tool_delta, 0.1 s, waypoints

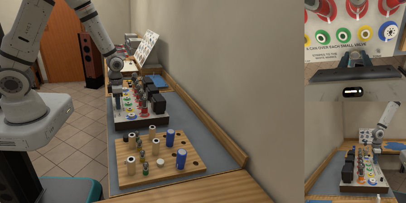R -166 450 777, 0 100 0, 25 0 -97, 39. Base. Camera 532, 1 48 88, 100 -3 0

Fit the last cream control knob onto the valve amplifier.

R501501482500500499500 B500500500
